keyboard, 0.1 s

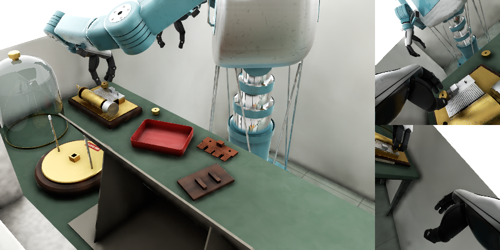R -66 522 1275, 0 100 0, -98 0 22, 55, tips 15 12 124, 21 82 126, 4 82 125. L -273 536 1029, 0 100 -1, -64 -1 -77, 22, tips 15 -27 124, 24 -65 125, 6 -64 125. Base. Camera 617, -1 57 82, 100 1 0

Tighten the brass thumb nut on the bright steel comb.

L> q11 z9
